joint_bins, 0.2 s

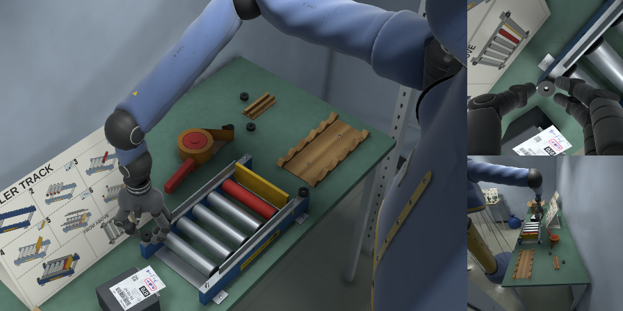R joints 81 37 -107 100 -70 -11 -36, 720 -196 97, 0 -1 -100, -99 -14 0, 29, tips 0 -26 176, 15 25 178, -15 25 178. Torso joints 890. Base. Camera 296 779 1460, 14 -68 -72, -98 -20 1

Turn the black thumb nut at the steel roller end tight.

134 126 118 129 134 131 54 47 128 128 128 128 128 128 128 128 128 128 128 128 128
